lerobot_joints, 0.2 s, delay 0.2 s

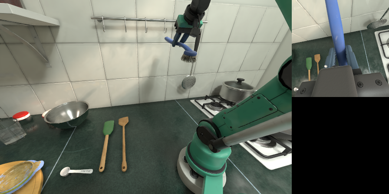R joints 43 -25 41 -1 46 2, 196 -188 409, 50 -49 -72, -71 -71 -2, 19. Camera 50 264 414, 48 -73 -48, -83 -55 0
{"j1.pos": 43.5, "j2.pos": -24.8, "j3.pos": 40.9, "j4.pos": -0.7, "j5.pos": 45.7, "j6.pos": 2.3, "grip.pos": 26}

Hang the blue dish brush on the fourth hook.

{"j1.pos": 44.6, "j2.pos": -19.6, "j3.pos": 36.6, "j4.pos": -0.2, "j5.pos": 42.3, "j6.pos": 0.6, "grip.pos": 0}
